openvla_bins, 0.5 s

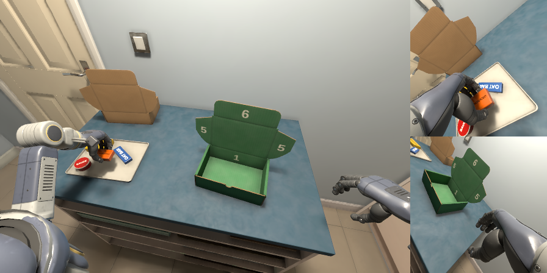R 363 171 449, -6 55 83, -26 -81 52, 49, tips 15 15 124, 21 79 125, 4 79 126, -12 79 122, -28 81 109. L -379 65 665, 0 71 71, -13 70 -70, 38, tips 15 -18 124, 21 -72 125, 4 -71 125, -13 -71 121, -27 -68 109. Base. Head 12 45. Camera 1465, 0 -71 -71

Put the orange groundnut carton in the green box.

128 128 128 128 128 128 130 128 128 128 128 128 128 128 128 128 128 128 128 128 128 128 182 124 117 128 174 172 62 128 128 128 128 128 128 128 128 128 128 128 128 128 128 128 128 128 128 128 128
